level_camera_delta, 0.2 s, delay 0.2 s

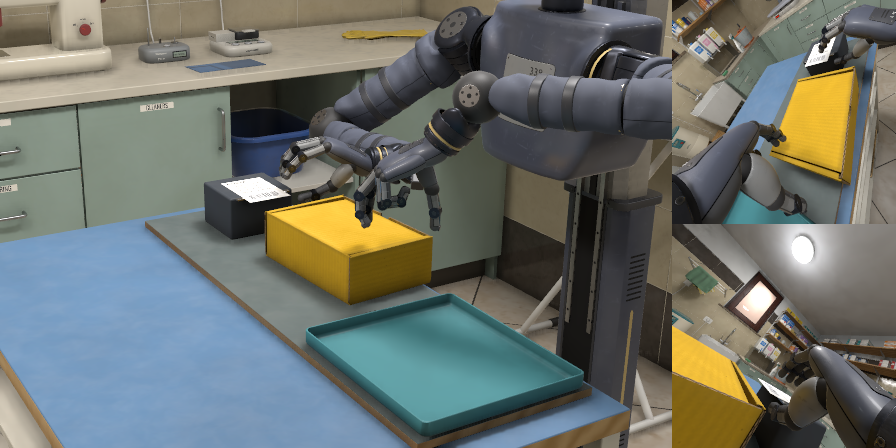R -63 578 1761, -81 52 -26, -50 -85 -15, 38, tips 15 20 124, 21 73 125, 4 73 125, -12 74 122, -28 76 109. L 100 549 1506, -1 100 0, 98 1 -19, 86, tips 15 4 124, 24 -97 125, 6 -97 126, -9 -40 66, -22 -39 60. Base. Camera 1562, 0 35 94, 100 -1 0

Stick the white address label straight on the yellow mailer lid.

R498508501500502503499t500500500r500500500l500500500 L503494465499533500501t500500500i500500500m500501500r500500500l500500500 B500500500
